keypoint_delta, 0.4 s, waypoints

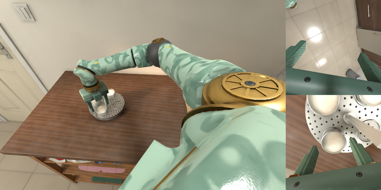R -215 511 425, 1 100 0, 81 -1 59, 66. L -373 283 -64, -13 86 -50, -56 -48 -68, 110. Base. Head -53 46. Camera 611, 0 72 70, 100 0 0

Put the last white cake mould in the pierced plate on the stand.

R509390508496500504497501502 B500500500
